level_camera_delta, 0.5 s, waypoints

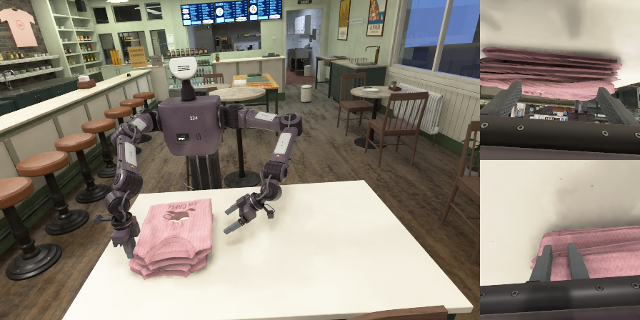R -435 682 749, 0 100 0, -1 0 100, 22. L -91 652 860, -82 58 0, 0 0 -100, 108. Base. Camera 752, -3 42 91, 100 7 0

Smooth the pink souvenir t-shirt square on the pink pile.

R474482503500500500524 L500500500 B500500500
